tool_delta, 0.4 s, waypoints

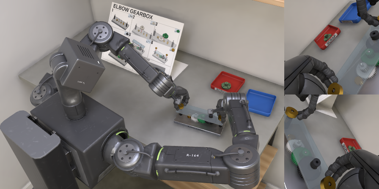R 231 989 887, 0 100 -2, 0 2 100, 25, tips 12 21 104, 21 58 105, 5 60 105, -8 33 49, -18 33 44. L 76 988 965, 0 100 -1, -70 -1 -72, 26, tips 13 -20 104, 20 -58 105, 5 -59 105, -8 -35 48, -18 -34 44. Base. Camera 1909, -6 69 73, 100 8 0

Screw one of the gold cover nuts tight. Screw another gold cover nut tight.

R500502499498499393497t501503500i499501500m500496500r500501506l501500506 L500499499501500420495t500496500i500503501m501503500r500500508l500501507 B500500500
